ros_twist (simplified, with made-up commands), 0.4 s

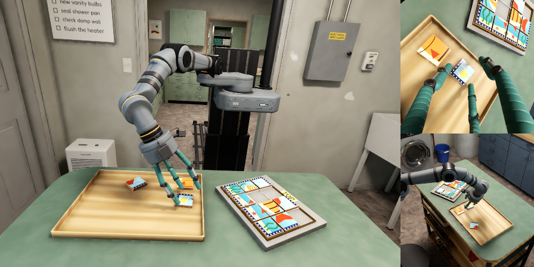R 544 -238 49, 5 49 -87, 9 86 49, 76. Base. Camera 1117 -240 475, -93 6 -37, 4 100 6

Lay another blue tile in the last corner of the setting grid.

twist: {linear: {x: 0.001, y: -0.001, z: -0.029}, angular: {x: 0.00, y: 0.00, z: 0.00}}
gripper: {position: 0.076}
cmd_vel: {linear: {x: 0.000, y: 0.000}, angular: {z: 0.000}}
